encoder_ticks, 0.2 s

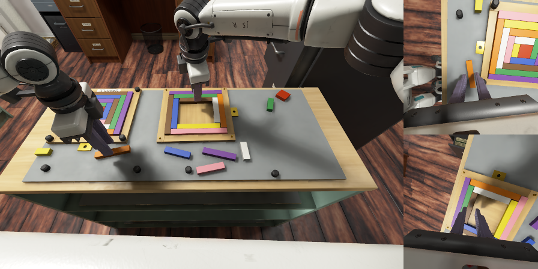R joints 100 -2 -110 61 -84 70 139, 586 33 67, 24 1 -97, -94 -24 -24, 26. L joints 73 63 -73 121 84 -95 -18, 383 271 52, 0 0 -100, 96 27 0, 26. Torso joints 302. Base. Head 2 55. Camera 142 2 461, 58 2 -82, 3 -100 0
3186,2030,802,2745,1094,2850,3628,26,2876,2768,1215,3428,3004,967,1848,26,302,0,0,2048,2067,2672

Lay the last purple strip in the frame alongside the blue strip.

3194,2051,809,2785,1097,2858,3538,26,2876,2768,1215,3428,3004,967,1848,26,302,0,0,2048,2068,2672
